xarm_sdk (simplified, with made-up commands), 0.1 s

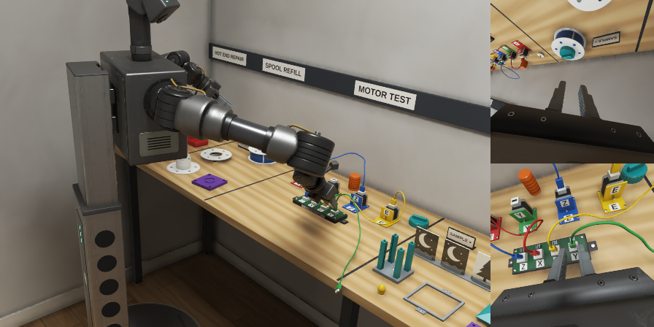R 609 -272 866, 66 18 -73, 26 -97 0, 22. L 519 392 1037, 71 -28 -64, 37 93 0, 26. Base. Camera -328 -1478 1615, 42 83 -38, 90 -44 3
right.set_servo_cartesian([609.0, -272.2, 865.6, -179.9, -43.0, 15.0])
right.set_gripper_position(168)
left.set_servo_cartesian([518.8, 391.9, 1036.9, -179.9, 49.9, 158.5])
left.set_gripper_position(199)
base.move(0.0, 0.0, 0.0)

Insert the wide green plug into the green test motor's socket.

right.set_servo_cartesian([582.2, -287.8, 905.3, -179.8, -44.1, 14.9])
left.set_servo_cartesian([537.7, 364.8, 1022.8, -180.1, 49.4, 145.9])
